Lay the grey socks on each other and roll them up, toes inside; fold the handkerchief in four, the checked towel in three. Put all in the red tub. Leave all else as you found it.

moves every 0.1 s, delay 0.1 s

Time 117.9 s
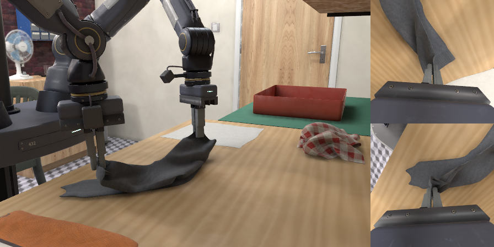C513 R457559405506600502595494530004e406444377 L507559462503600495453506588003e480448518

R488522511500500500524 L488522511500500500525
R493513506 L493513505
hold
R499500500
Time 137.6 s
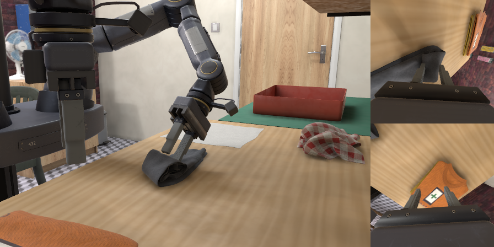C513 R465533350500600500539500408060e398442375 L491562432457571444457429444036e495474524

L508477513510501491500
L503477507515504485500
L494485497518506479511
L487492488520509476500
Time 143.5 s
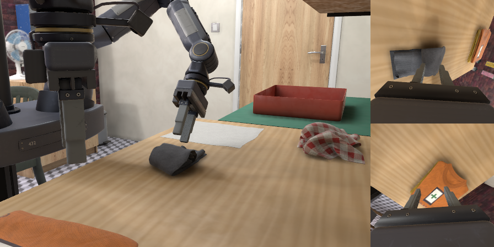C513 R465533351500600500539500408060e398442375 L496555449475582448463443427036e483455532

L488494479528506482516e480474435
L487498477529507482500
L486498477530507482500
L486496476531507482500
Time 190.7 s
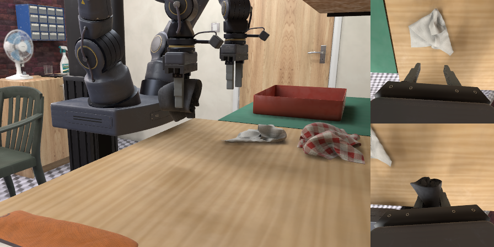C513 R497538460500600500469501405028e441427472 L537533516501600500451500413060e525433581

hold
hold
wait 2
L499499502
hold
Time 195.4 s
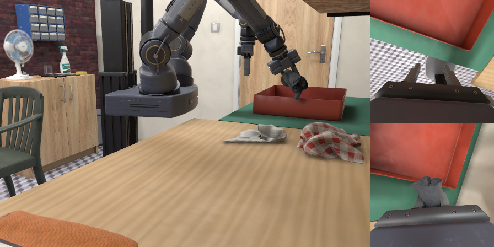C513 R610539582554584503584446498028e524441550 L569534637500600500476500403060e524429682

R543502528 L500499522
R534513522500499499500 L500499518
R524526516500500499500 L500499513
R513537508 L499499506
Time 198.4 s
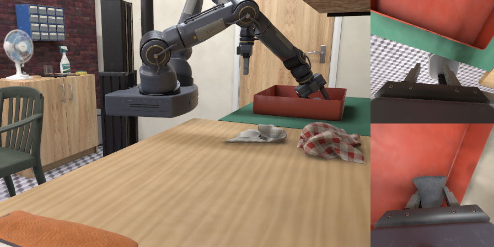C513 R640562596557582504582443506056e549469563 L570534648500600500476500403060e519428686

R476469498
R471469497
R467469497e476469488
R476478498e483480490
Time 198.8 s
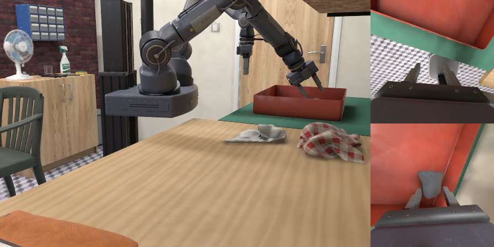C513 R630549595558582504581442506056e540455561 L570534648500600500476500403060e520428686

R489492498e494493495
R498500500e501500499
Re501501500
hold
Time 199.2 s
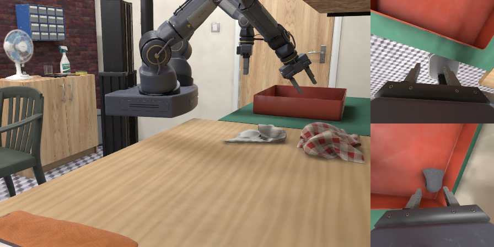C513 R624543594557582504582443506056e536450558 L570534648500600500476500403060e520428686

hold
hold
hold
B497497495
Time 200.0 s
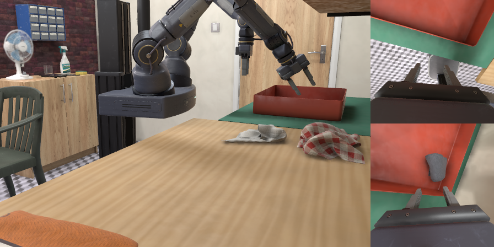C513 R616543579557582499582443500056e528450552 L566534636500600500469500405060e519428681

R498499499 B469468438
B474472445
B481478458
B489487475
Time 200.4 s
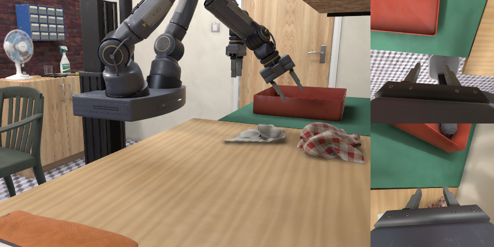C513 R592543544557582490581443486056e501450532 L552533609501600500454500411060e514428661

hold
hold
hold
hold
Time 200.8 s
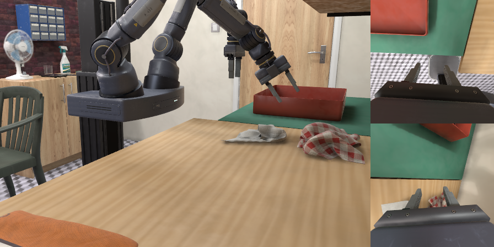C513 R589544540556582489580443484056e494450528 L551534605500600500451500413060e513428656

L497498499500500500500
hold
hold
hold
R486502490508512502500 L500504484500499500500
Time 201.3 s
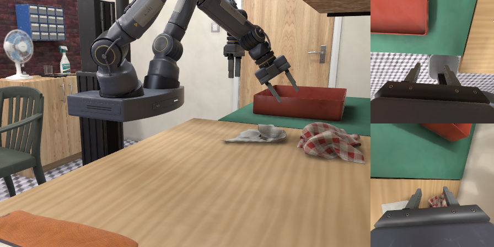C513 R588543539556582489580443484056e494450528 L550533605500600500451500413060e512428656

R473504481516524505497 L501509468500498500496
R467505474519531506500 L502512460500498500500
R467505475518531506500 L502512462500498500489
R468504478517531506500 L502511465500497500500
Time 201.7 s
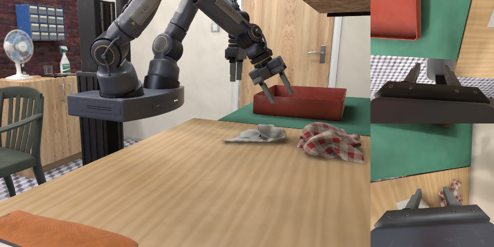C513 R580545533549587489574452452056e490448524 L551537595500600500453500412060e519430648

R467504477516532507487 L503511466500497499481
R468503477515531507500 L503510467500498499500
R468502477514532507496 L503510467499498500496
R468501477513532506500 L503509467499498500500
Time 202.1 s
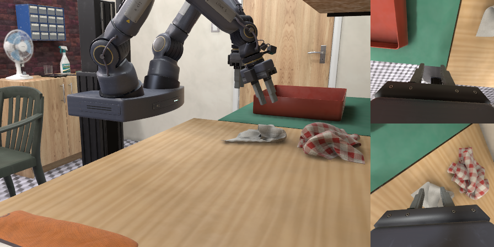C513 R566547524536593491546474415041e483445519 L552542580500600501457501410041e526435636

R467501477512533507500 L504508467500497500500
R467500476510534508500 L503507467
R469500477509533508500 L503506468499498500500
R469502478508533507500 L503506466499497500500
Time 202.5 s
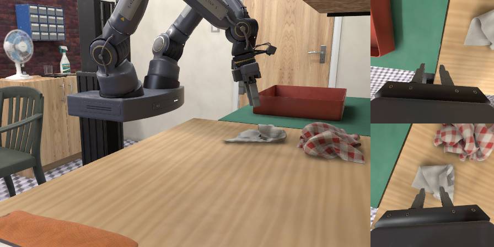C513 R553547514523597494501493400037e477442516 L554545566500600501460501409037e530440624

R468505478508534508500 L502508462
R468508478507534508500 L501511458500498499500
R469512477506534508500 L500514454500498499500
R471516479504532508500 L499517452499497500500
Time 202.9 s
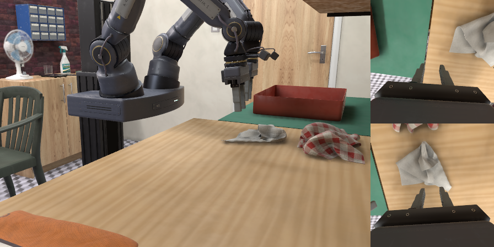C513 R540550504510599497454502411037e474441514 L555549550500600500463500407037e532447611

R474517482503528507500 L498517455499498500500
R483511489502518505500 L498511471
L499503491
L500499501
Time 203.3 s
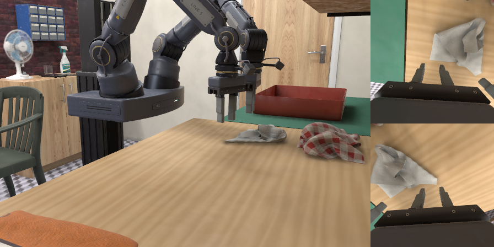C513 R529556497500600501423501436037e475442512 L554556532500600501465500406037e532457596

R500498502
hold
hold
L500499502
R500499502
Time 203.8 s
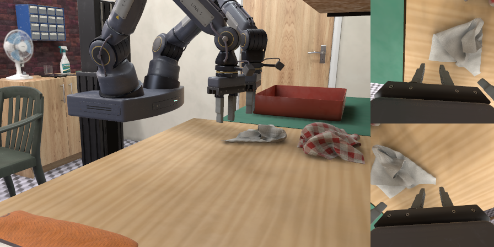C513 R529556497500600501423500436037e475442512 L554556532500600500465500406037e532457596

hold
hold
hold
R500516502499503500500 L500516501
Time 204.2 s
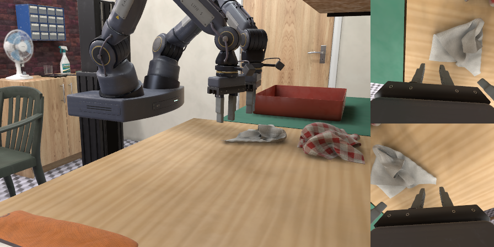C513 R529556497500600501423500436037e475442512 L554556532500600500465500406037e532457597

R500531503499505500500 L500531501
R500535503500504500500 L501536501e509521491
R499528501 L500528501e508518494
R499519501 L499519501
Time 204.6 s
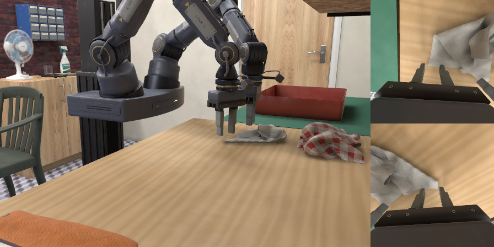C513 R530567498500600500420500440037e481447512 L554567532500600500465500406037e534462594

R499510501500500500488 L499510501500500500488
R500503501 L500503500
R501503502500500500476 L499502499500500500476
R502503503
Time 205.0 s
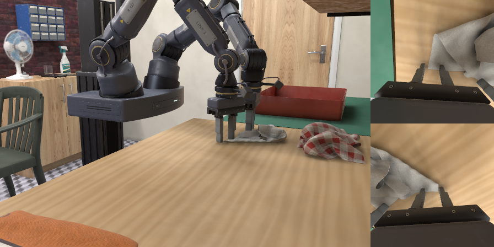C513 R530571498500600500420501440032e483450511 L554571532500600500465500406032e535466593

R500503502500500501490 L499502499500500500490
R499503502500500501493 L498502499501500500493
R500503502500500501494 L498502499501500500494
R500502502500500501493 L498501499500500500494
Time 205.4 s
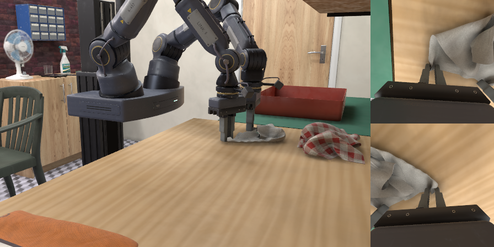C513 R531571498501600500420501440014e484450511 L554571531500600500465500406013e535466592

R500502502500500501493
L499501501500500500494
hold
R499500501 L499499501
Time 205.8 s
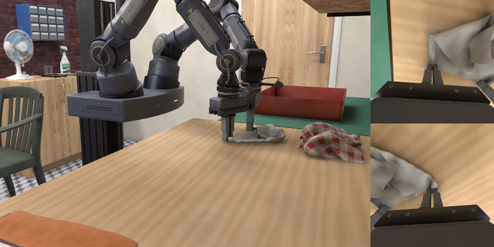C513 R531571499500600500420500440006e484450511 L554571530500600499465499406002e535466592

R499498501 L499497500
R500495502 L499494500
R500489502500500500495 L499488500
R500475502 L499475501
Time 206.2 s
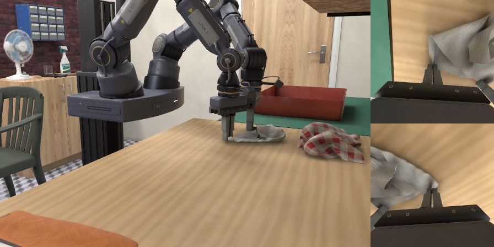C513 R531570499500600500420500440002e484450511 L554570530500600500465500406002e535466592

R499466501 L499466501
R499474501 L499474501
R499490501 L499490501
hold
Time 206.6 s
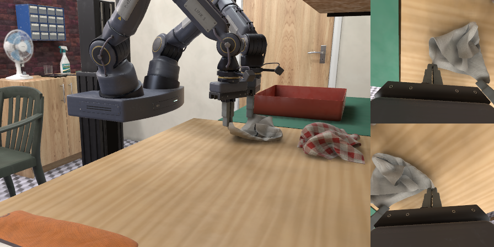C513 R531560499500600500420500440002e479444513 L553559530500600500465500406002e533460595

hold
hold
hold
R493478500500492500500 L492479506500502500500
R487457499500484500500 L485457510500504500500
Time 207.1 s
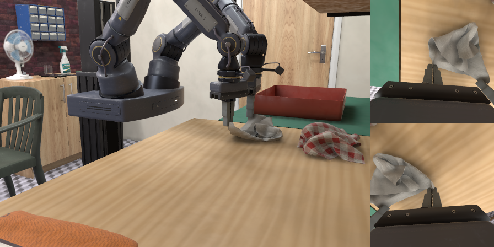C513 R531559499500600501420500439002e478444513 L553559530500600500465500406002e533460595

R482444498500481499500 L480444513500504500500
R482448499500481500500 L480448514501504500500
R482447498500481501500 L480447514500504500500
R481450500500483501500 L479449515500504500500
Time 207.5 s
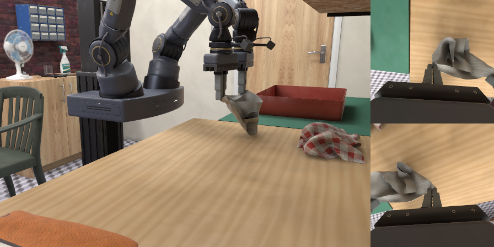C513 R524537498501600500440501420002e463435515 L546537535500600500460500409002e527447603

R477452502500487500500 L477452517500504500500
R473456505500491500500 L475457518
R469460507 L473460519
R468464509500498501500 L473463521e487483526
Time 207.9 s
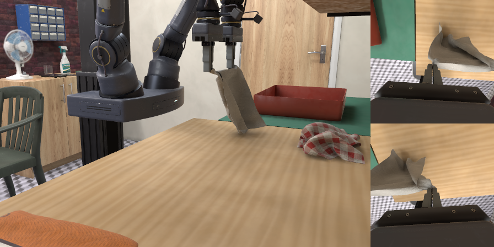C513 R514518499501600500454501411002e447428518 L536518542500600499456500410002e520436614

R466464509 L471463522
R469467509 L474468521
R479479506 L483480513
L494492506
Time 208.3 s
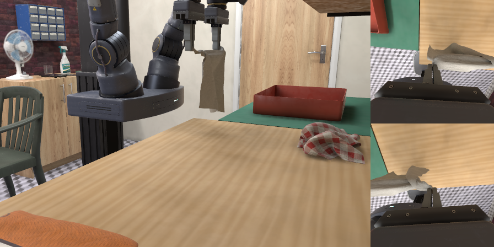C513 R501504503500600501456501410002e430425524 L525504551500600499456499410002e514429626

hold
R501501499499501500500
hold
hold
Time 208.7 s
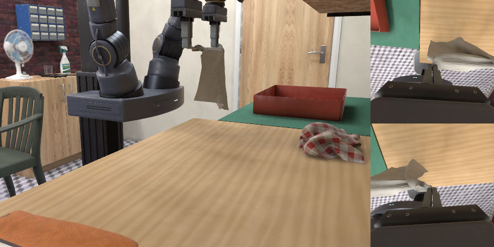C513 R501503503500600501456501410002e428425524 L524503551500600499456499410002e513428627

hold
hold
hold
hold
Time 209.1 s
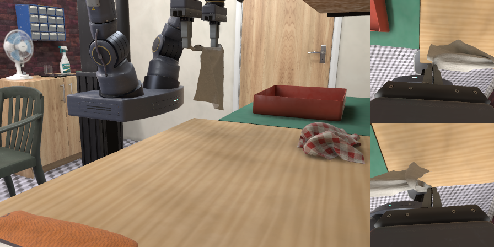C513 R500503503500600501456501410002e427425524 L524503551500600499456499410002e513428627

hold
hold
hold
hold
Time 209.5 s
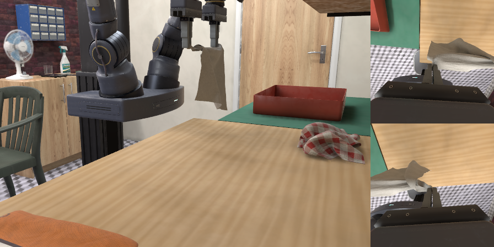C513 R500503503500600501456501410002e427425524 L524503551500600499456499410002e513428627

hold
hold
hold
hold
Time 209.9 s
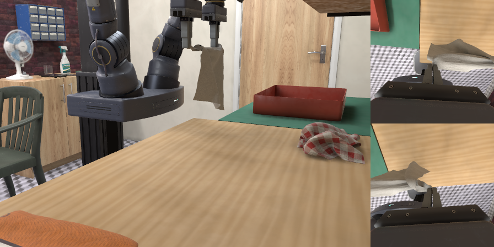C513 R500503503500600501456501410002e427425524 L524503551500600499456499410002e513428627

hold
hold
hold
hold
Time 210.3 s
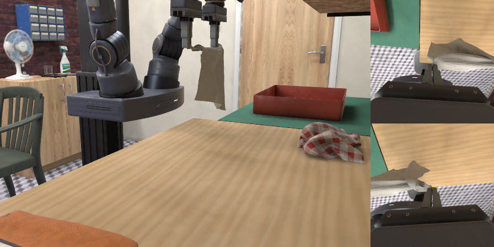C513 R500503503500600501456501410002e427425524 L524503551500600499456499410002e513428627

hold
hold
hold
hold
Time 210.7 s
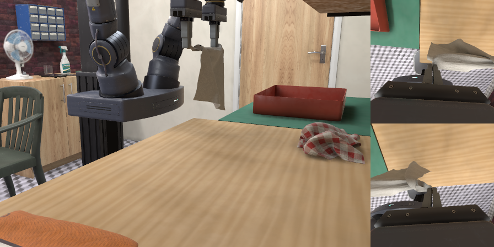C513 R500503503500600501456501410002e427425524 L524503551500600499456499410002e513428627

hold
hold
hold
hold
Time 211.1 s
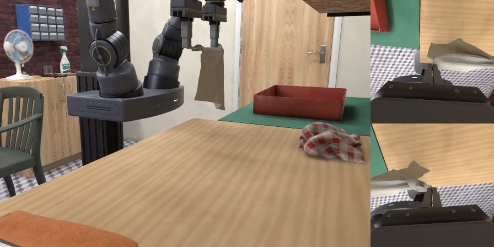C513 R500503503500600501456501410002e427425524 L524503551500600499456499410002e513428627

hold
hold
hold
hold
